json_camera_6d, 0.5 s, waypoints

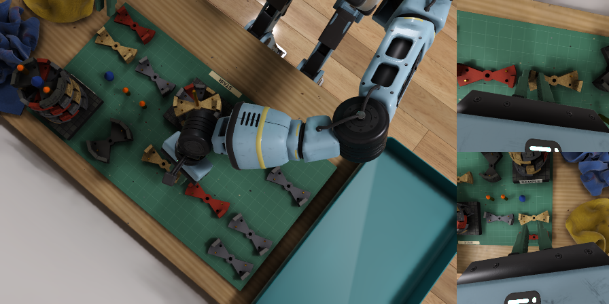R -279 -329 996, -20 54 82, -88 -46 9, 18. L -122 58 1052, -30 46 83, -71 -70 13, 18. Base. Camera 1080, -1 -18 -98
{"right": {"position": [-0.279, -0.329, 0.996], "rotation": [-0.423, 0.707, -0.567, -0.884, -0.459, 0.089], "gripper": 0.018}, "left": {"position": [-0.122, 0.058, 1.052], "rotation": [-0.639, 0.551, -0.537, -0.707, -0.696, 0.127], "gripper": 0.018}, "base": [0.000, 0.000, 0.000]}

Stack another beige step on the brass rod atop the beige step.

{"right": {"position": [-0.279, -0.329, 0.996], "rotation": [-0.423, 0.707, -0.566, -0.884, -0.459, 0.089], "gripper": 0.018}, "left": {"position": [-0.122, 0.058, 1.051], "rotation": [-0.639, 0.551, -0.537, -0.707, -0.696, 0.127], "gripper": 0.000}, "base": [-0.001, 0.000, 0.000]}
